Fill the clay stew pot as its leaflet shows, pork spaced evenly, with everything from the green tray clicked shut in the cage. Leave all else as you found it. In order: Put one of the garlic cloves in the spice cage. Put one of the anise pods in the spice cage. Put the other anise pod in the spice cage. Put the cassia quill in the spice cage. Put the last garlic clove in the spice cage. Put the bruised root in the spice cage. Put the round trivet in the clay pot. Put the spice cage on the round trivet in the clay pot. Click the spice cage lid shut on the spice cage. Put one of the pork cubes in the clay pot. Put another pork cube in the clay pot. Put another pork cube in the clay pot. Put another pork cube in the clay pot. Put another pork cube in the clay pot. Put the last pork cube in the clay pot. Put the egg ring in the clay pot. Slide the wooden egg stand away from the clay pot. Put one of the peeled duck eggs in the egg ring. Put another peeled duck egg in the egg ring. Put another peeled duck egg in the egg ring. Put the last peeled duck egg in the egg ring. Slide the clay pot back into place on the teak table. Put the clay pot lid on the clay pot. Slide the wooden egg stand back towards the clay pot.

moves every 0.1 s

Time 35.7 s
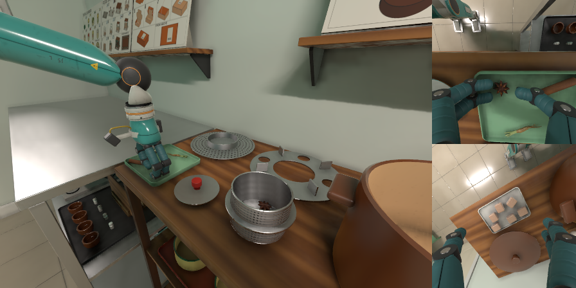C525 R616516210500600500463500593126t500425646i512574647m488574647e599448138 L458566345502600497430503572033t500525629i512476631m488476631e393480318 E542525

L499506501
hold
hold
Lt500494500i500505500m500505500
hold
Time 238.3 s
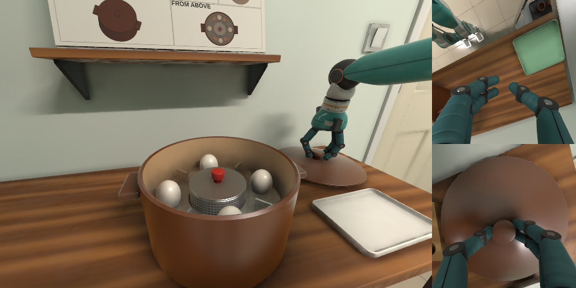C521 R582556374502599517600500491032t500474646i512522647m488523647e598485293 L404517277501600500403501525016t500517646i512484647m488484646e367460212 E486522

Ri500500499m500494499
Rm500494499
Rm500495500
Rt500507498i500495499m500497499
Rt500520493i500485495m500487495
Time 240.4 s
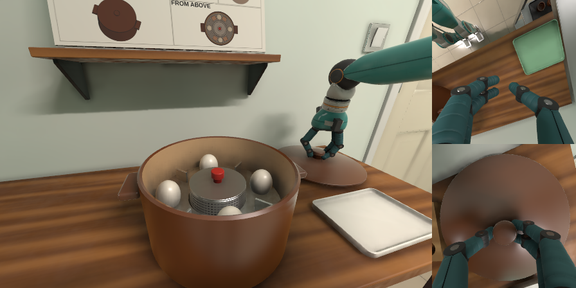C521 R582556374502599517600500491023t500478644i512520646m488516644e598484293 L404517277500600500403501525016t500517646i512484647m488484646e367460211 E486522

R499473498
R493459492500499500500t500525489i500479491m500482494
R487448484499496500500t500528487i500476490m500479492
R479445475498488499500t500530485i500474489m500477491
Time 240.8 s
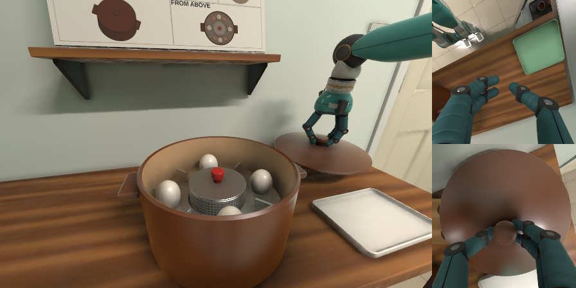C521 R579541371501599517600500494022t500479644i512519646m488516645e604477291 L404517277500600500403501525016t500517646i512484647m488484646e367460211 E486522

R473449468496480498500e513473493
R468456463494475497500m500478490e508476495
R466460462494473498500i500476489e504480497
R463465460494474499500e501485498
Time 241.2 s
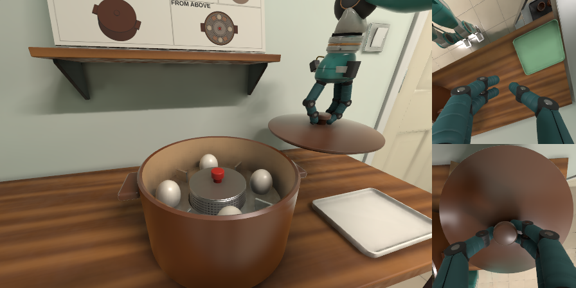C521 R566522356500599510596497527020t500479644i512518646m488515645e608467289 L404517277501600500403501525016t500517646i512484647m488484646e367460212 E486522

R459468460495477499500e497487501
R454478462496481499500e490492506
R450489465496484500500e484498510
R446493468497487500500e478500513
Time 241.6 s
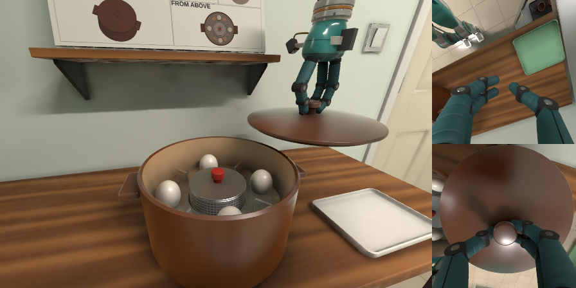C521 R547514340500600505584498554020t500479644i512518645m488515645e605464290 L404517277500600500403501525016t500517646i512484647m488484646e367460212 E486522

R444495469497489500500e472501516
R443495470498492500500e468501517
R443492472499495501500e464499516
R444492472e461498514
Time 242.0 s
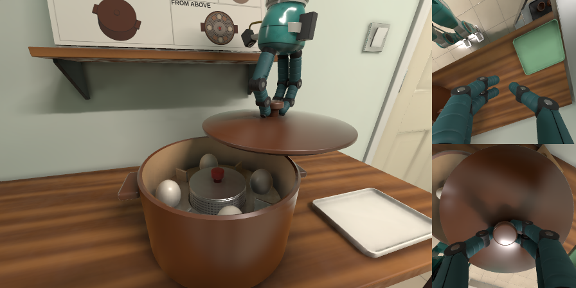C521 R523512328499600502577500564020t500479644i512518645m488515645e591464298 L404517277501600500403501525016t500517646i512484647m488484646e367460212 E486522

R448493474e460498512
R457496478e465499509
R466499483e472500506
R479502490e482501503
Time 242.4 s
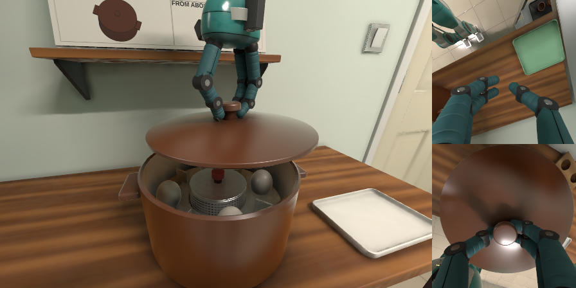C521 R504512319499600502577500564020t500479644i512518645m488515645e576464302 L404518277501600500403501525016t500517646i512484647m488484646e368460212 E486522

R490504495e491502502
R497503498e497502501
Re499500500
hold
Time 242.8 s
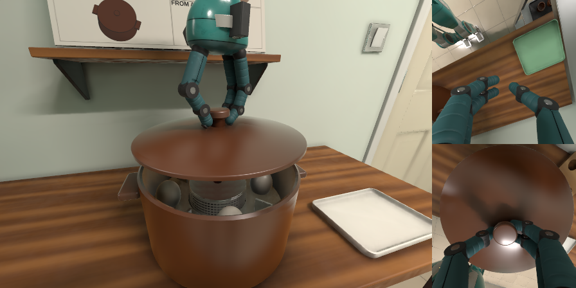C521 R501514317499600502577500564020t500479644i512518645m488515645e574465302 L404517277501600500403501525016t500517646i512484647m488484646e367460211 E486522

hold
hold
hold
R500498499
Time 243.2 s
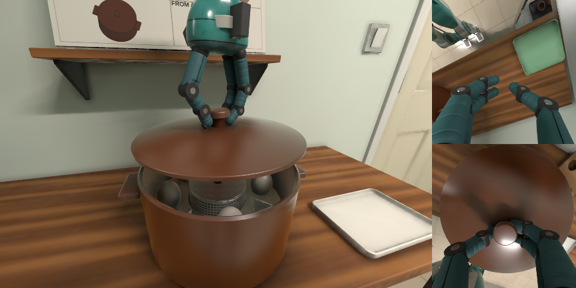C521 R501514317499600501577500564020t500479644i512518645m488515645e574465302 L404518277501600500403501525016t500517646i512484647m488484646e368460212 E486522

hold
hold
R500498500
hold
hold
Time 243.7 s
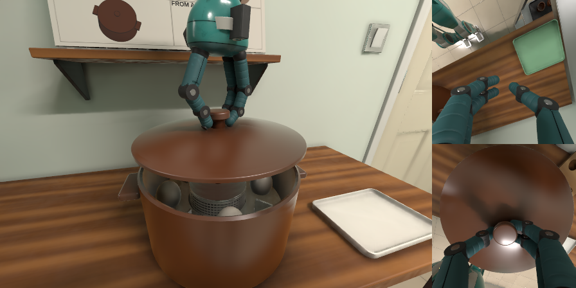C521 R501514317499600502577500564020t500479644i512518645m488515645e574466302 L404518277501600500403501525016t500517646i512484647m488484646e368460212 E486522

R501507499500500501500
R501516499499500502500
R502518499
R501513500
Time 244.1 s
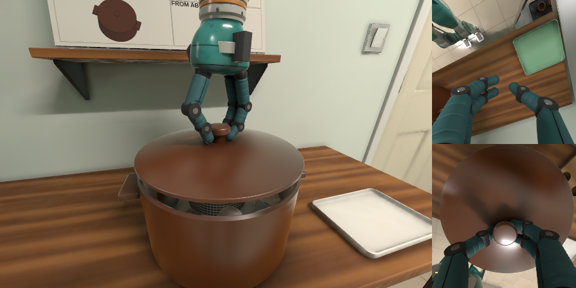C521 R501521317497600501577502564020t500479644i512518645m488515645e576469302 L404518277501600500403501525016t500517646i512484647m488484646e367460212 E486522

R500506500
hold
R500497499
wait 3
R500499500
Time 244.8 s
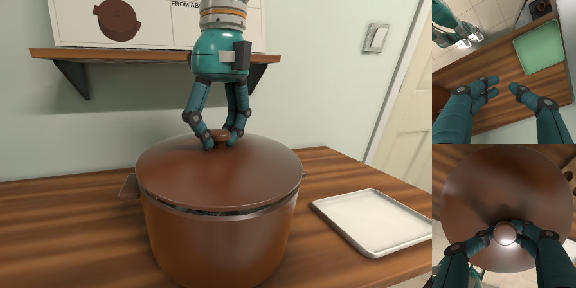C521 R501523317497600501577502564020t500479644i512518645m488515645e576471302 L404518277501600500403501525016t500517646i512484647m488484646e368460212 E486522

R500501500
R500503500
R500503500
R499503500
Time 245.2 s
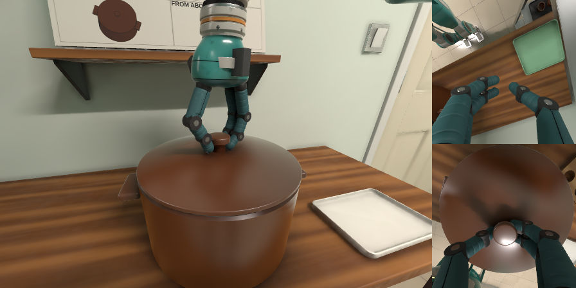C521 R501525317497600501577502564020t500479644i512518645m488515645e576472302 L404518277501600500403501525016t500517646i512484647m488484646e368460212 E486522

R499503499
R500503499
R500503500
R500503500
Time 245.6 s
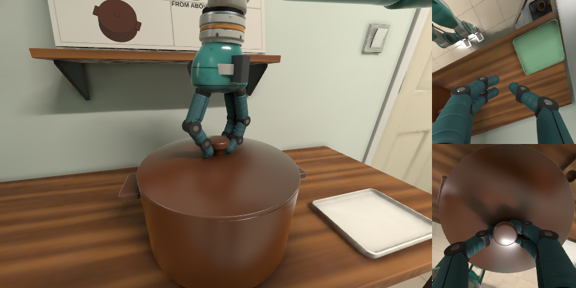C521 R501526317497600501577502564019t500480644i512516645m488515644e576473302 L404518277501600500403501525016t500517646i512484647m488484646e368461212 E486522

R500497500i500479491m500478491
hold
hold
hold
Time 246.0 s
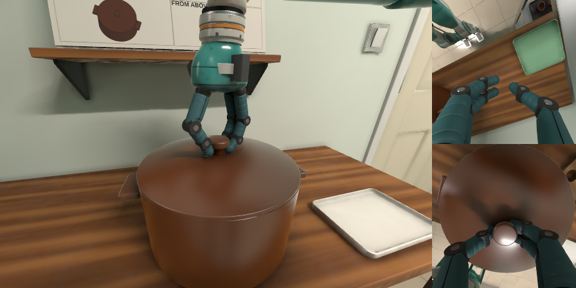C521 R501526317497600500577502564019t500480644i512516645m488515644e576473302 L404518277501600500403501525016t500517646i512484647m488484646e368460212 E486522

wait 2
R500500499t500520492i500486495m500485495
Rt500505498i500496499m500496499
Rt500499500i500501500m500501500
Rt500498500i500502500m500502500
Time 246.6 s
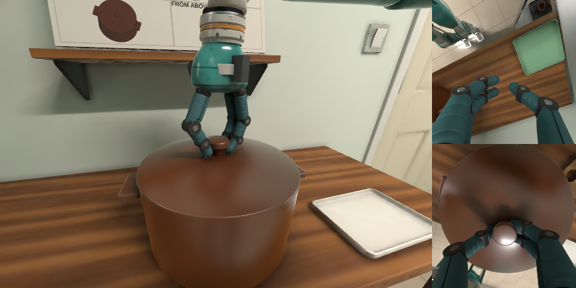C521 R501526317497600500577503564022t500477644i512517645m488516644e576473302 L404518277501600500403501525016t500517646i512484647m488484646e367460212 E486522

Rt500498500i500504501m500504501
Rt500495500i500508501m500508501
Rt500487501i500518502m500518502
Rt500490501i500521502m500521502
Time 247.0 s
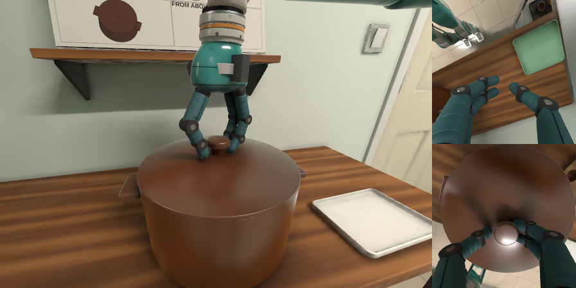C521 R501526317497600500577502564041t500469645i512526646m488526645e576473302 L404518277501600500403501525016t500517646i512484647m488484646e368461212 E486522

Ri500520502m500521502
Ri500514500m500515501
R501497501t500494500i500514499m500515500
R500483500500501500500t500486500i500520498m500521498
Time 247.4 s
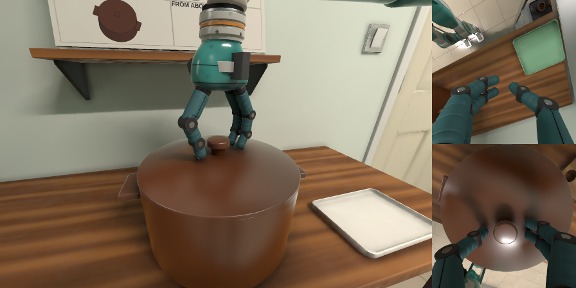C521 R501525317497600501577502564067t500462645i512546646m488546646e576472302 L404518277501600499403501525016t500517646i512484647m488484646e368461212 E486522

R501465501502504500500t500479500i500516500m500519499
R503450504506511500500t500477500i500516500m500516500
R505442509509518500500t500473500i500517501m500515501
R510443518510521500500t500479500i500511502m500510502
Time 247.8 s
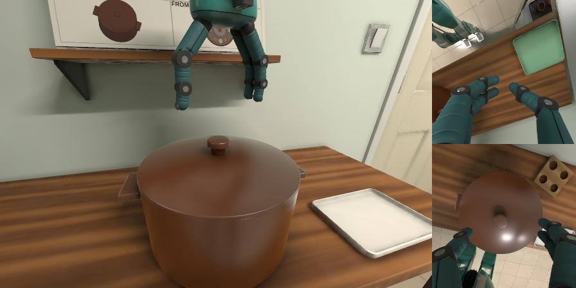C521 R502506319497600509586498551113t500436646i512565646m488566646e576462302 L404518277501600500403501525016t500517646i512484647m488484646e368460212 E486522

R516452527510522500500t500489499i500509500m500508500
R523468538511522501500t500496499i500503500m500503500
R528486543511521502500t500499500e517490494
R533508541510519503500e524501494
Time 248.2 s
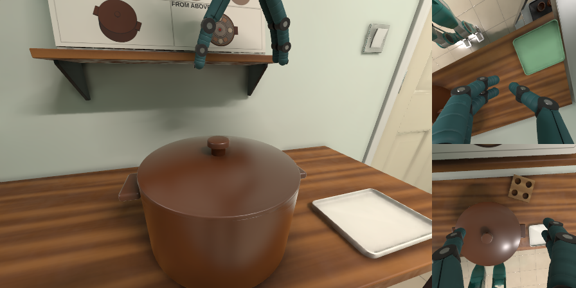C521 R514492337502596526598494517126t500424645i512574647m488574646e580454299 L404518277501600500403501525016t500517646i512484647m488484646e368461212 E486522

R535525535510517503500
R535541526509514503500t500501500
R534549519508512503500
R531554514506510503500
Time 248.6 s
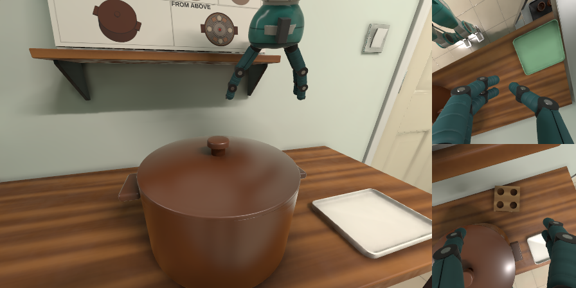C521 R529510347504593537600497496126t500425646i512574647m488574646e593461296 L404518277501600500403501525016t500517646i512484647m488484646e367461212 E486522

R528555513505508503500
R523556517503505502500e515524494
R518556523502503501500e505523498
R509552532e492525503
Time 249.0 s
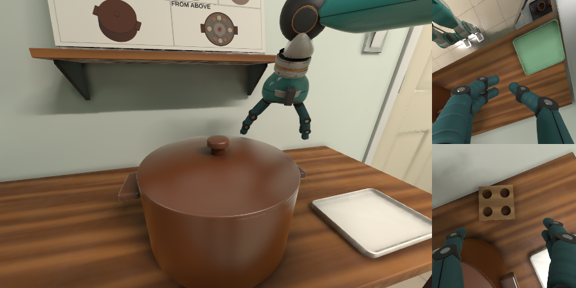C521 R538534356505591540599500488126t500425646i512574647m488574646e599472294 L404518277501600500403501525016t500517646i512484647m488484646e367460212 E486522

R500547538e479526508
R493541542e468524511
R489534541
R490523532
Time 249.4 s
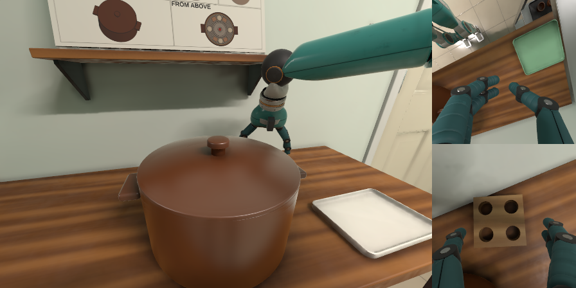C521 R536551373505591540599500488126t500425646i512574647m488574646e587483298 L404518277500600500403500525016t500517646i512484647m488484646e368460212 E486522

R492515521
R496507510
R498501503
hold
hold
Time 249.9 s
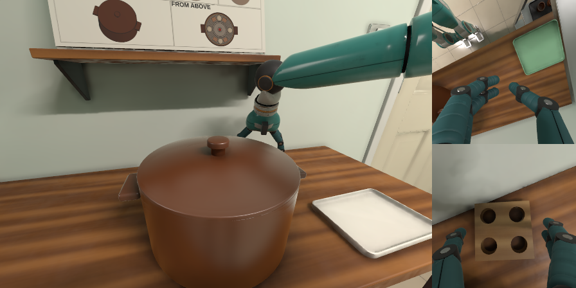C521 R534553377505591541599500489126t500425646i512574647m488574646e581486299 L404518277500600500403501525016t500517646i512484647m488484646e368460212 E486522

R499511505
R499521510
R499523510
R500516508
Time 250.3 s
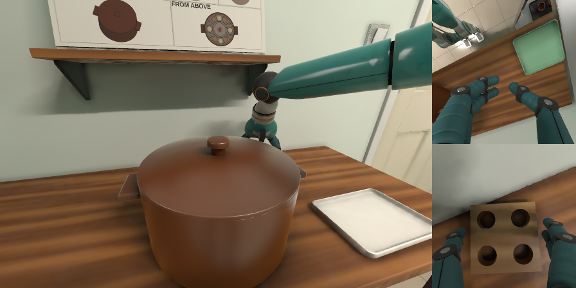C521 R534560380505591540599500488126t500425646i512574647m488574646e576490300 L404518277501600500403501525016t500517646i512484647m488484646e368461212 E486522

R500508504
R500503501
hold
Rt500504500i500496500m500495500
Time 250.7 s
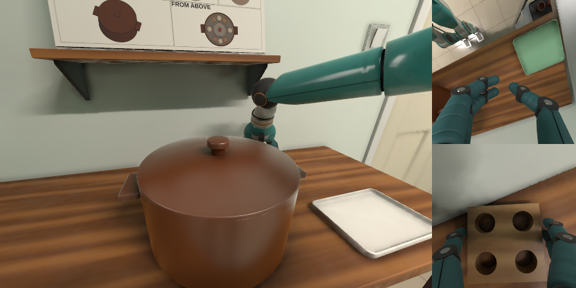C521 R534563381504591541599500489126t500425646i512574647m488574646e574491300 L404518277501600500403501525016t500517646i512484647m488484646e367460212 E486522

Rt500505500i500495500
Rt500505500i500495500m500495500
Rt500504500i500496500m500501500
Rt500499500i500501500m500499500
Rt500504502i500496501m500495501
Rt500510503i500491502m500490502
Rt500515504i500488503m500488503
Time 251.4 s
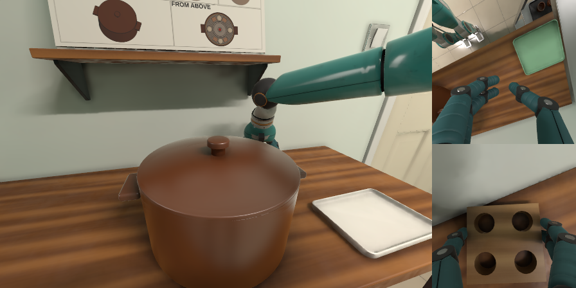C521 R534563381504591541599500489120t500431646i512567647m488568647e574491299 L404518277501600500403501525016t500517646i512484647m488484646e367461212 E486522

Ri500490503
Rt500515503i500489503m500488503
Ri500489502
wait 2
R493499497500497500500
R484499494500493500500
R476499493500490500500
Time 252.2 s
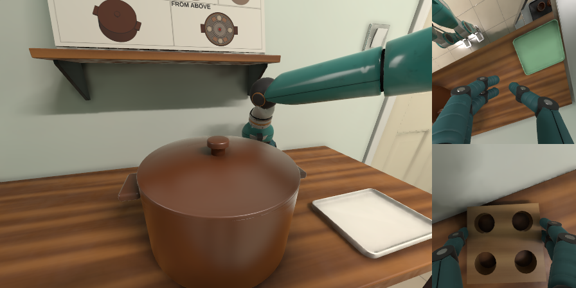C521 R531562380503591541600500493119t500431646i512567647m488568647e574491299 L404518277501600500403501525016t500517646i512484647m488484646e367460212 E486522

R472499493500489500500e490498502
R470499494500488500500e487497502
R470499494500488500500
R470500494500492500500
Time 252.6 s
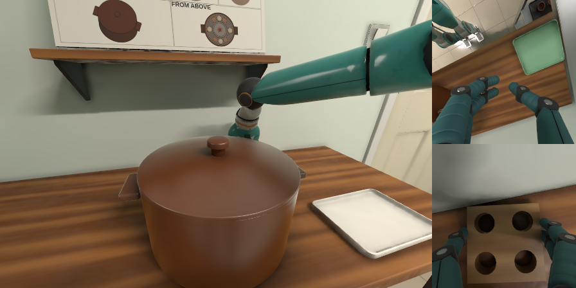C521 R518562378496591541599500511119t500431646i512567647m488568647e569491300 L404518277500600500403501525016t500517646i512484647m488484646e368461212 E486522

R471500494500496500500
R475500495
R481499496
R490499498
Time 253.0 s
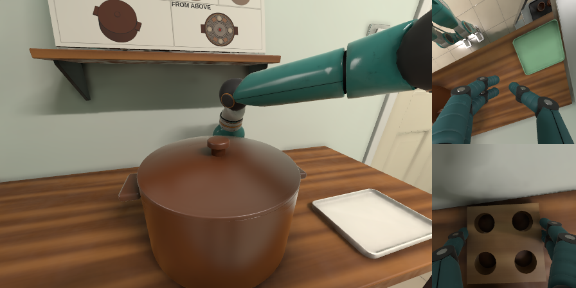C521 R507562376494591540599500514119t500431646i512567647m488568647e562492300 L404518277501600500403501525016t500517646i512484647m488484646e368461212 E486522

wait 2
R500500500
hold
Rt500507502i500494502m500494502
Rt500499500i500500501m500500501
Rt500499500i500501500m500501500
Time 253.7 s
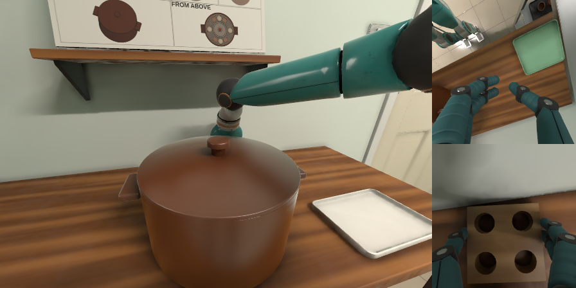C521 R506562376494591541599500514121t500430646i512568647m488569647e561492300 L404518277501600500403501525016t500517646i512484647m488484646e368461212 E486522

Rt500498500i500502500m500502500
Rt500497500i500504500m500503500
Rt500497500i500504500m500504500
hold
Rt500499500i500501500
R500495499t500499500
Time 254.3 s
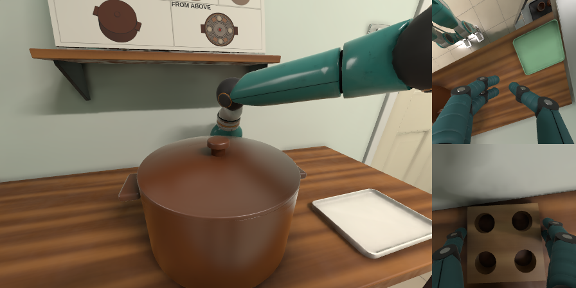C521 R506562376494591541599500514126t500426646i512573647m488574647e561492300 L404518277501600500403501525016t500517646i512484647m488484646e368461212 E486522

R501485497
R503481496
R507486495499500500500
R515492494498499500500e519492501
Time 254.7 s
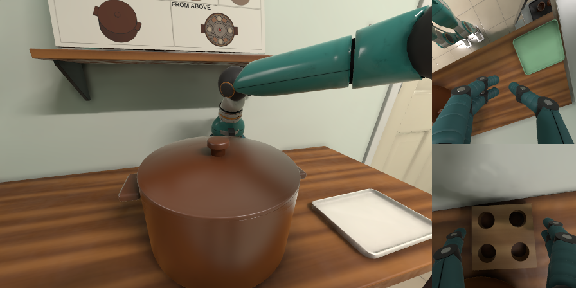C521 R508556374494591540599500514126t500425646i512574647m488574647e565489301 L404518277501600500403501525016t500517646i512484647m488484646e368461212 E486522

R525494493498500501500e529492500
R533496492497500501500
R536498491496500501500
R536498492496500500500
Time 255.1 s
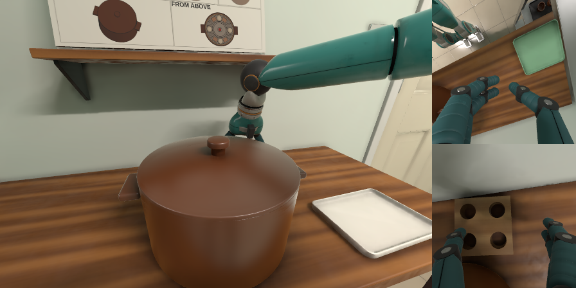C521 R521554370493593537599502515126t500425646i512574647m488574647e579486300 L404518277501600500403501525016t500517646i512484647m488484646e367461212 E486522

R535497491496499500500
R534497490496499500500
R533494489496500500500
R532490488496500500500e527488491
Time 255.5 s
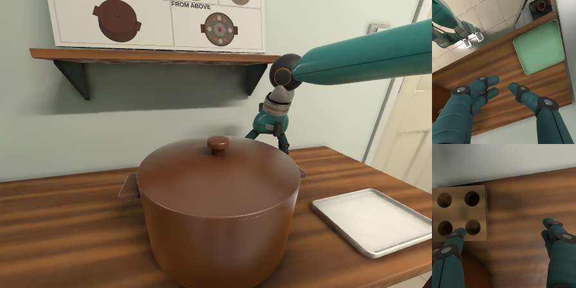C521 R535553366493595532599502515126t500425646i512574647m488574647e592484296 L404518277501600500403501525016t500517646i512484647m488484646e368461212 E486522

R530486486496500500500e526485491
R526482484496500499500
R522479483495500499500 L500500500
R521476483495500499500
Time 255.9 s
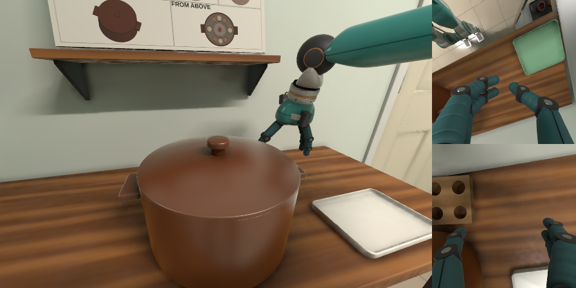C521 R547545359493596526599503515126t500425646i512574647m488574647e603478291 L404518277501600500403501525016t500517646i512484647m488484646e367461212 E486522

R521477482496500499500
R521478482496500499500
R522479481496500499500
R523479482496500499500
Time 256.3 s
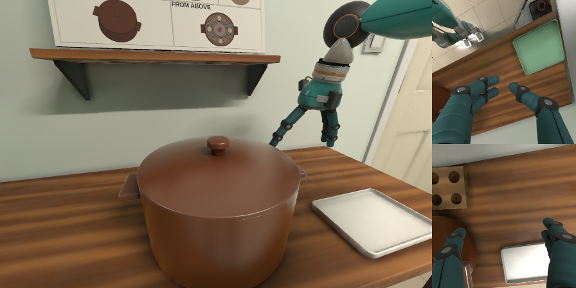C521 R555537351495598521599502515126t500425646i512574647m488574647e612471286 L404518277501600500403501525016t500517646i512484647m488484646e368461212 E486522

R524480482496500499500
R524481481496500499500
R524481481497500499500
R522482483498500499500
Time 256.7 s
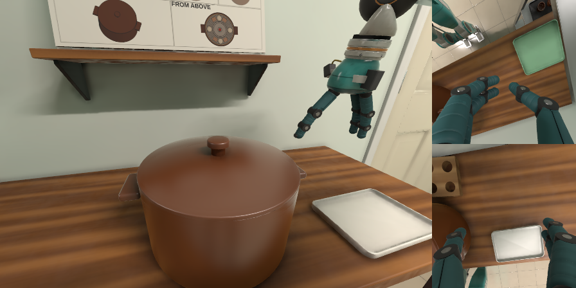C521 R566527342496599516599501515126t500425646i512574647m488574647e620465278 L404518277501600500403501525016t500517646i512484647m488484646e368461212 E486522

R519485485498500499500
R513490490498500499500
R505496496
hold
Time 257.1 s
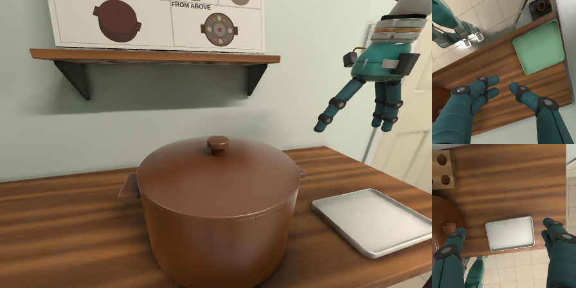C521 R572522337497599514599501515126t500425646i512574647m488574647e623461274 L404518277501600500403501525016t500517646i512484647m488484646e368461212 E486522

hold
R500500500
hold
hold
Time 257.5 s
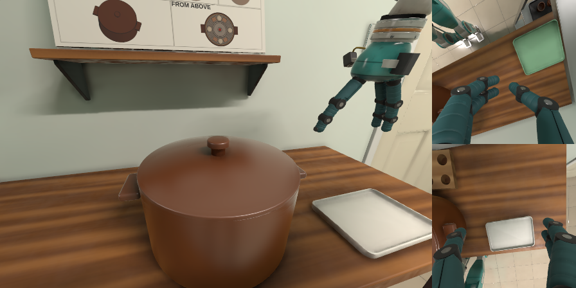C521 R572522337497599514599501515126t500425646i512574647m488574647e623461274 L404518277501600500403501525016t500517646i512484647m488484646e368460212 E486522

hold
hold
hold
hold
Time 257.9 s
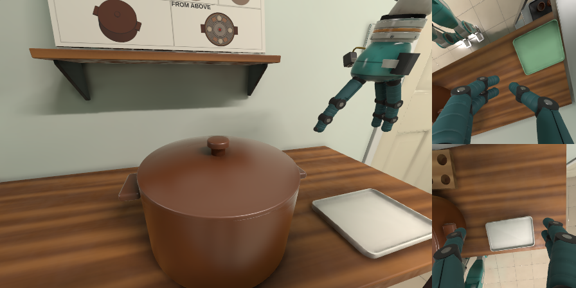C521 R572522337497599514599501515126t500425646i512574647m488574647e623461274 L404518277501600500403501525016t500517646i512484647m488484646e368460212 E486522

done
